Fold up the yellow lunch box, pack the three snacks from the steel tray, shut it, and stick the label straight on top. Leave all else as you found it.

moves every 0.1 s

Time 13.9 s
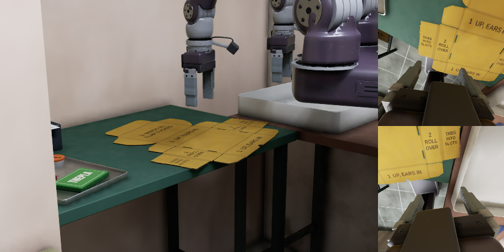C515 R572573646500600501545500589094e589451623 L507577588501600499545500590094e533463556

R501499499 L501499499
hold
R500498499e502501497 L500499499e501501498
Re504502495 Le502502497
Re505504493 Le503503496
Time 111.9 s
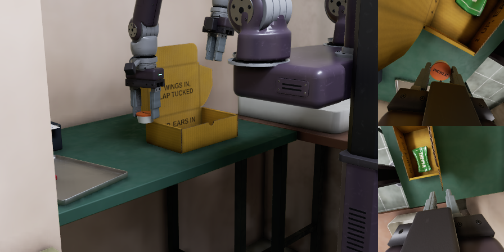C515 R521561671483597485433500574026e567462637 L473589598500600498584499446048e495469575

L539499538501515499500
L539500539501516499500
L536499537501515500500
L523499523501509500500
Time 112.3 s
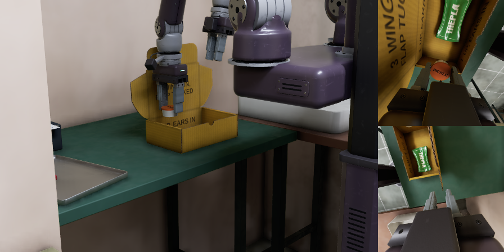C515 R521561671483597485433500574026e567462637 L489589614500600499570499429048e506471584

hold
hold
hold
hold
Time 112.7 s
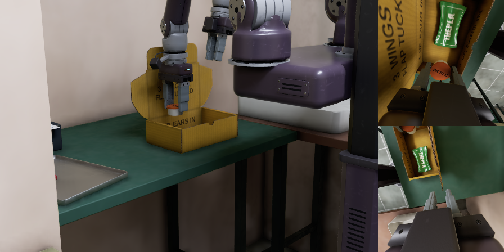C515 R521561671483597485433500574026e567462637 L491589616500600499569499427048e508471585

L501522499
L501544498
L501550497
L500541497
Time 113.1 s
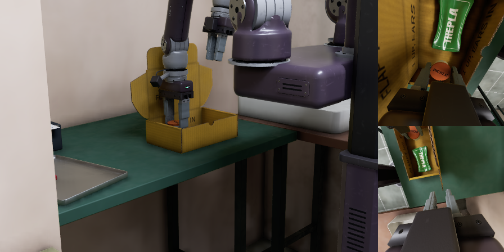C515 R522561671482597485433500574026e567462637 L491603616501600499569499427048e505483590

L501527498
L501512498
hold
L500500499500500500514
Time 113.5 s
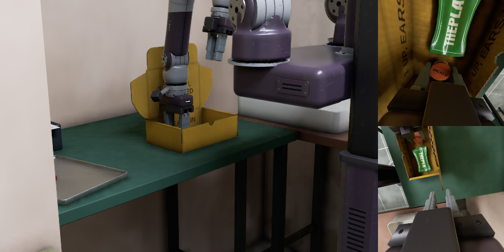C515 R522561671482597485433500574026e567462637 L491611616500600499569499427048e504489592

hold
hold
hold
L501499499
hold
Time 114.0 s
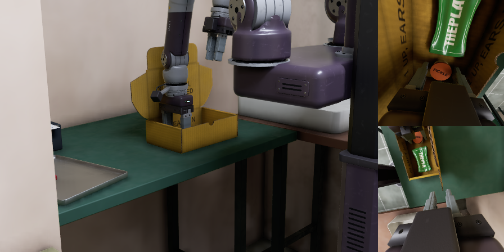C515 R522561671482597485433500574026e567462637 L491611616500600499569499427062e504489592

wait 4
L500499498
hold
hold
L500500499
